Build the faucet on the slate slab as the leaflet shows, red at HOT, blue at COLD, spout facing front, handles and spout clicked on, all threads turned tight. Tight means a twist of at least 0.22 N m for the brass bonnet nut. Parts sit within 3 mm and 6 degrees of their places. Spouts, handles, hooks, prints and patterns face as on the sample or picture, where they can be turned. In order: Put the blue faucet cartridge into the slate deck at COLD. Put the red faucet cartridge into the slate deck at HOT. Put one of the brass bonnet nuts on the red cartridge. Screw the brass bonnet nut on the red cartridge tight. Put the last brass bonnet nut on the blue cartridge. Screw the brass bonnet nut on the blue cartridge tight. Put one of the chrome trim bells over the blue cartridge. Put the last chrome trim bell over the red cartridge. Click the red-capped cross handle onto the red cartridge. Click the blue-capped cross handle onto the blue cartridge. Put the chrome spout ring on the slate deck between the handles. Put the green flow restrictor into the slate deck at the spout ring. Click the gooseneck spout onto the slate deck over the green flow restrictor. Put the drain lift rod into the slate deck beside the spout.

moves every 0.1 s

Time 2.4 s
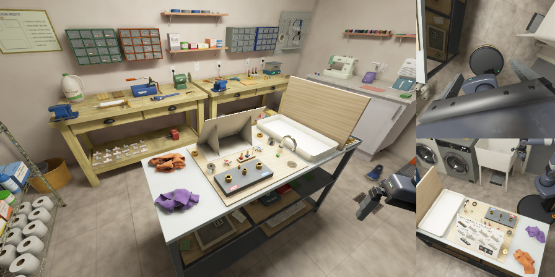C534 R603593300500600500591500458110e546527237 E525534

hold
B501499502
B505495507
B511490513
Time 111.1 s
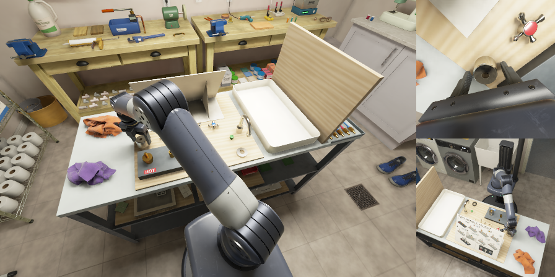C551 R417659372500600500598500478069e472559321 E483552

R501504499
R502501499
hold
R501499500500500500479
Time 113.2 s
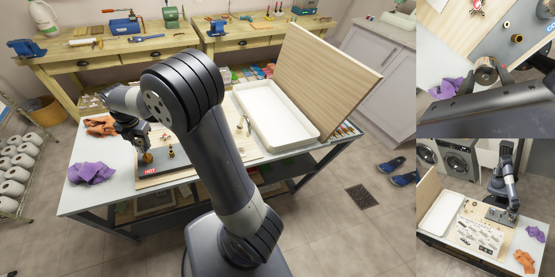C551 R432633346500600501598500478051e489534300 E483552

R510504483
R506503492500500500500
hold
hold
hold
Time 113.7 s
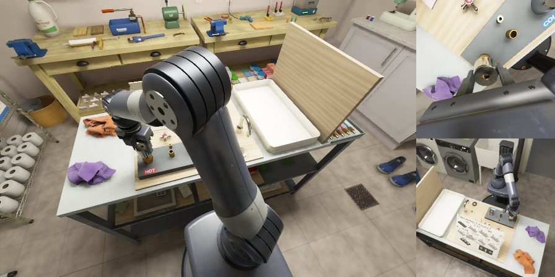C551 R434634343500600501598500478051e491532298 E483552

hold
hold
R500504500
R499508501
R500511501
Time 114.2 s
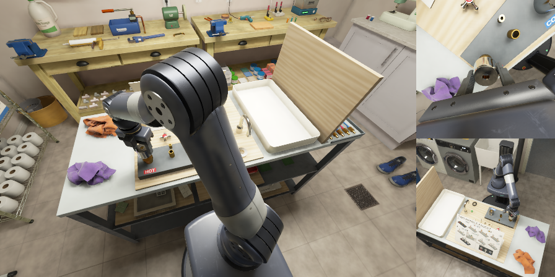C551 R433636343500600501598500478051e490533299 E483552

R501513501
R501516500
R501517500500500500500
R502518499
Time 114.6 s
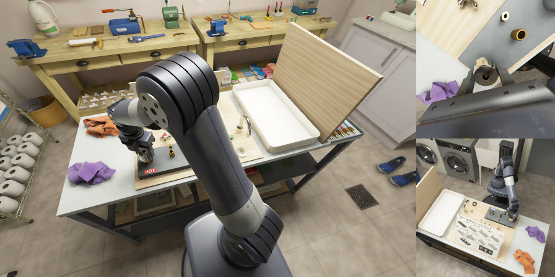C551 R433644344500600501598500478051e487535301 E483552

R502518499
R501516499
R501513500
R501510500
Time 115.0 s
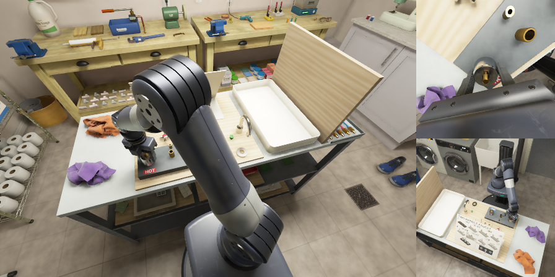C551 R433651344500600501598500478051e485537303 E483552

R501507500
R501504499
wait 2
R501500500
R501500500500500500514
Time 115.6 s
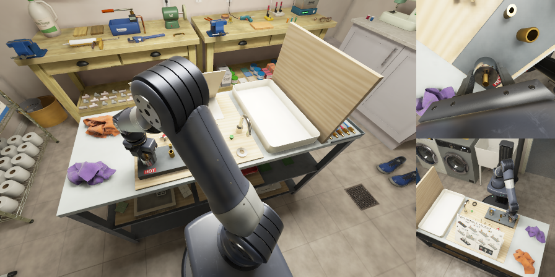C551 R433652344500600501598500478051e484538304 E483552

hold
hold
hold
R501497499
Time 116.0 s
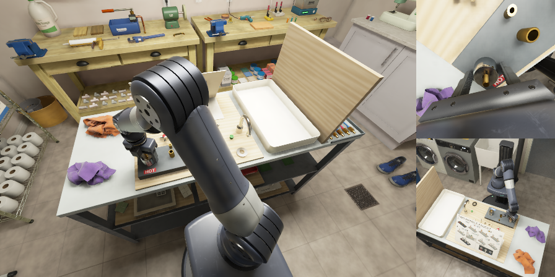C551 R433652344500600501598500478065e484538304 E483552

R501490499
R501482500500500500493
R502473502
R503467507500502500500
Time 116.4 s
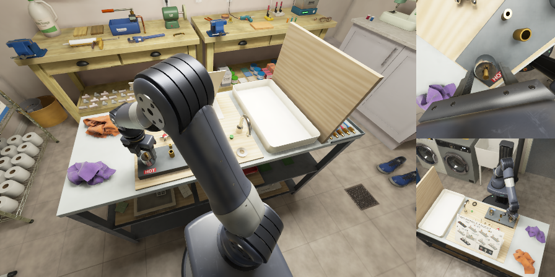C551 R433645344500600501598500478058e487536302 E483552

R508474524500507500500
R513486542500512500500
R516496552500514500500
R516499553500514501500
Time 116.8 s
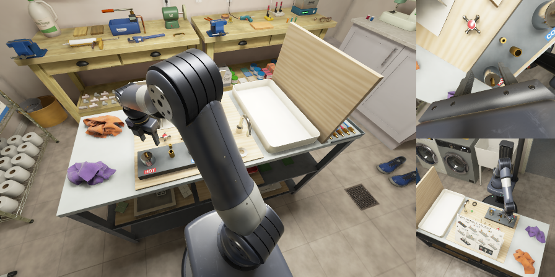C551 R437638359500600500593500464058e489537307 E483552

R516504551500514500500
R515510548500513500500
R510522534500509500500
R506531517501505500500
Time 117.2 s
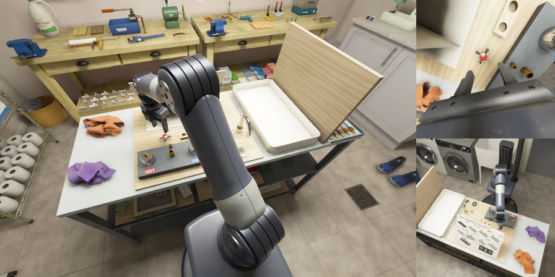C551 R443641378500600500586500448058e489545320 E483552

R503529506501502500500
R502519501
R501509499
hold
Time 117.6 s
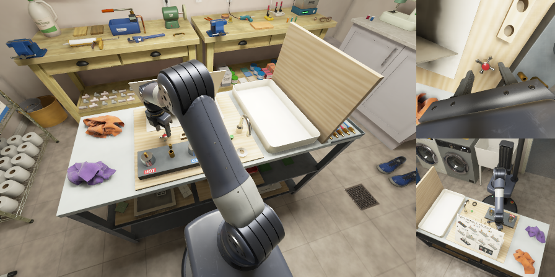C551 R443652381500600500584500446058e487549323 E483552

hold
hold
hold
R501507500500502500500
R501514500500504500500
